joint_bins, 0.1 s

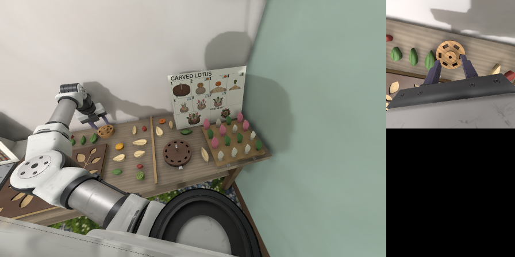R joints -85 92 91 57 91 82 159, 632 580 872, 10 12 -99, 75 -67 0, 48. Torso joints 600. Base. Camera 247 12 1388, 64 10 -76, 16 -99 0

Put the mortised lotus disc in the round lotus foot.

128 128 128 128 128 128 128 111 128 128 128 128
